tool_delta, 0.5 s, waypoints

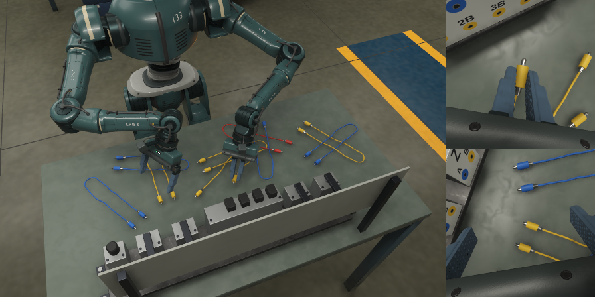R -215 914 607, -30 87 -39, -79 0 61, 110. L 40 963 652, -16 86 -49, -94 2 33, 13. Base. Camera 1056, 0 78 62, 100 0 0

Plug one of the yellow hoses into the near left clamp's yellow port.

R500500500 L439381492538498436487 B500500500
